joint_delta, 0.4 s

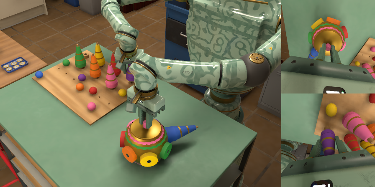R joints 78 56 -85 121 127 -123 -105, 352 -264 950, -21 -14 -97, 55 -83 0, 45. L joints 91 3 -83 55 119 -113 90, 573 23 1015, 0 0 -100, 3 -100 0, 16. Torso joints 355. Base. Camera 1050 468 1700, -54 -53 -65, -69 72 -2

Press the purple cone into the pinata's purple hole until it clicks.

R472490539575350569565498 L498500498501498502502484 B500500500
